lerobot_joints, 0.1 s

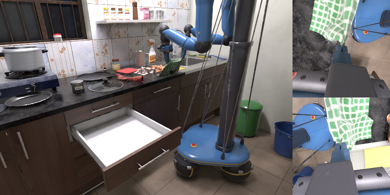R joints -26 -15 127 8 -103 -53, 326 -63 946, 9 19 -98, 99 -16 6, 2. L joints -7 -11 124 13 -110 -87, 357 133 946, 2 -21 -98, -99 16 -6, 2. Torso joints 774. Base. Camera -372 1287 1182, 59 -72 -37, -78 -63 -4
{"right_j1.pos": -26.0, "right_j2.pos": -14.7, "right_j3.pos": 127.0, "right_j4.pos": 7.9, "right_j5.pos": -102.8, "right_j6.pos": -52.6, "right_grip.pos": 2, "left_j1.pos": -7.5, "left_j2.pos": -10.8, "left_j3.pos": 123.7, "left_j4.pos": 12.7, "left_j5.pos": -109.6, "left_j6.pos": -87.3, "left_grip.pos": 2, "t1.pos": 773.8, "forward.pos": 0.0, "left.pos": 0.0, "turn_left.pos": 0.0}

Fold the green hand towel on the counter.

{"right_j1.pos": -28.1, "right_j2.pos": -15.5, "right_j3.pos": 131.0, "right_j4.pos": 7.8, "right_j5.pos": -103.2, "right_j6.pos": -50.4, "right_grip.pos": 1, "left_j1.pos": -3.0, "left_j2.pos": -11.7, "left_j3.pos": 127.7, "left_j4.pos": 14.9, "left_j5.pos": -112.3, "left_j6.pos": -90.4, "left_grip.pos": 0, "t1.pos": 773.8, "forward.pos": 0.0, "left.pos": 0.0, "turn_left.pos": 0.0}
